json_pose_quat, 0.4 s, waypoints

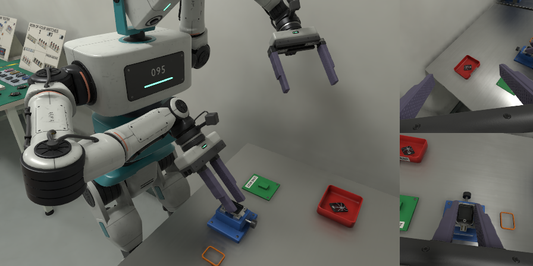R 461 -47 70, 71 8 -70, 12 -99 0, 31. L 458 272 278, 66 -41 -63, -59 -80 -10, 128. Base. Camera 726 -462 556, -58 63 -52, 73 68 1
{"right": {"position": [0.461, -0.047, 0.070], "rotation": [0.023, -0.921, -0.055, -0.385], "gripper": 0.031}, "left": {"position": [0.458, 0.272, 0.278], "rotation": [0.090, 0.849, -0.305, 0.422], "gripper": 0.128}, "base": [0.000, 0.000, 0.000]}

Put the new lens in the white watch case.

{"right": {"position": [0.461, -0.047, 0.069], "rotation": [0.024, -0.923, -0.057, -0.380], "gripper": 0.044}, "left": {"position": [0.458, 0.272, 0.279]}}
